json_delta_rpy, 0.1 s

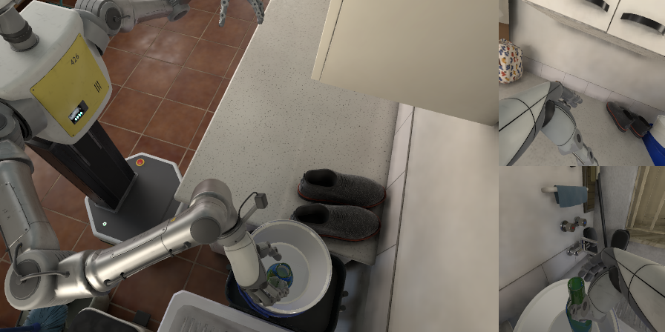R 817 -292 1144, 56 21 -80, 36 -93 0, 55, tips 13 16 134, 25 87 135, 6 87 135, -11 86 131. L 487 387 1203, 37 -72 -59, -89 -46 0, 104, tips 9 10 133, 25 -112 135, 7 -113 135, -11 -113 131. Camera 787 -420 1856, -14 44 -88, 95 32 1

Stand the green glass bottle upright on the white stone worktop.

{"right": {"position": {"x": 0.3, "y": -0.2, "z": -0.3}, "grip": 0.51, "thumb": {"thumb_x": 0.3, "thumb_y": -2.1, "thumb_z": 0.0}, "index": {"index_x": 0.0, "index_y": 3.7, "index_z": 0.0}, "middle": {"middle_x": 0.0, "middle_y": 3.7, "middle_z": 0.0}}, "left": {"position": {"x": -0.4, "y": 0.1, "z": 0.1}}}
